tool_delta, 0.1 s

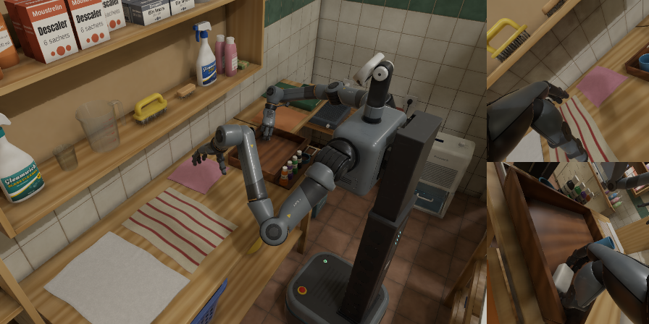R 118 1116 1643, -25 96 9, -8 7 -99, 51, tips 16 15 123, 27 82 125, 6 83 125, -13 40 62. L -123 885 1090, 0 100 0, 77 0 -64, 96, tips 17 13 122, 29 -106 123, 6 -107 125, -18 -107 121. Base. Camera 1969, 0 62 78, 100 0 0

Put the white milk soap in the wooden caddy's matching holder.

R501500500500500500485t502510499i500493500m500493499r500500498 L501500500 B500500500
